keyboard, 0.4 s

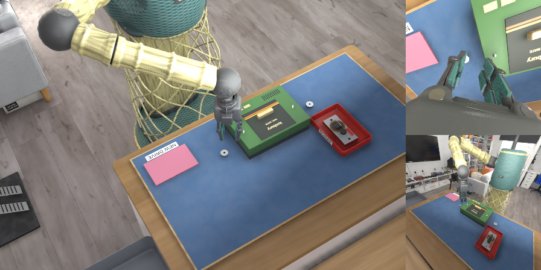R -34 1314 1031, 0 100 1, 100 0 -9, 38. Camera 1429, -7 79 61, 100 9 0

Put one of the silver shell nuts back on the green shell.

> a20 f49 s15 q7
